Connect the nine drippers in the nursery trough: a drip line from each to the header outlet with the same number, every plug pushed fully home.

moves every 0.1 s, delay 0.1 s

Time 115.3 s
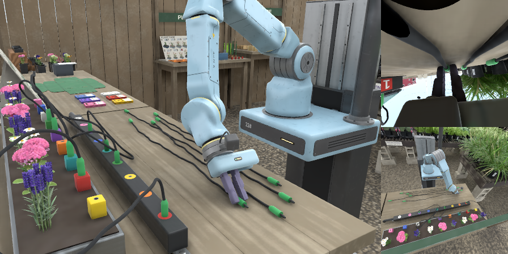C518 R523586396533572439588500547010e513479468

R498471500500494506500
R496463500501489511500
R495463500502485516500
R495469500502484520500
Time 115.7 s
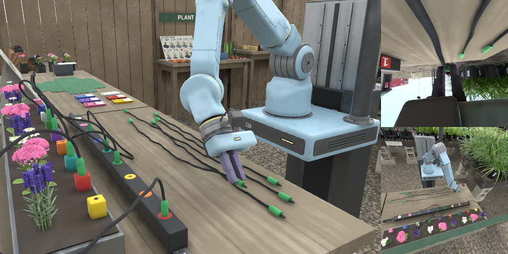C518 R521573396531576443581509557010e521469469

R494473500503485522500
R492474500503486524500
R490475499504488526500
R488478499506489526500
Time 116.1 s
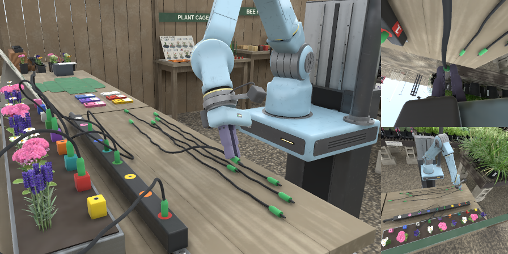C518 R518561396515586452559531574010e536457469

R485480499507490526500
R481482498508491527500
R478485498510491526500
R475488496511491526500
